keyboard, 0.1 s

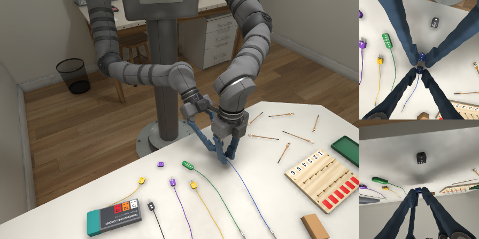R 112 546 409, 44 62 -65, 82 1 57, 15. L 143 550 368, 6 99 -13, 83 2 56, 14. Camera 1381, 0 72 69, 100 1 0

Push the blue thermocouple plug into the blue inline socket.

R> x15 L> a1 w1 x14
